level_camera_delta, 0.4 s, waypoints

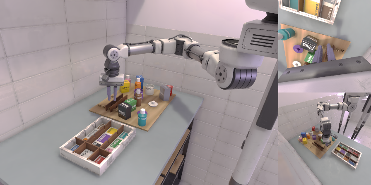R -108 447 842, 0 100 -2, -100 0 -2, 16. Base. Camera 562, 2 44 90, 100 -6 0

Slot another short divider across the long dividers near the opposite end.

R499532613502549500500 B500500500
